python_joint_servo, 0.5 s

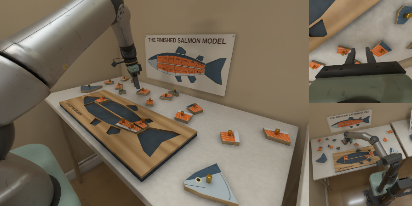R joints -17 56 32 66 -39 64 -99, 622 347 905, 15 -7 -99, 45 89 0, 32. Torso joints 503. Base. Camera 108 -300 1172, 64 64 -42, 70 -71 -2
arm.servo_j([-0.299, 0.969, 0.560, 1.152, -0.682, 1.115, -1.733])
arm.gripper.move(0.032)
torso.move(0.503)
base.move(0.000, 0.000, 0.000)

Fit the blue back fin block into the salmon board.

arm.servo_j([-0.275, 1.080, 0.466, 0.942, -0.899, 1.012, -1.891])
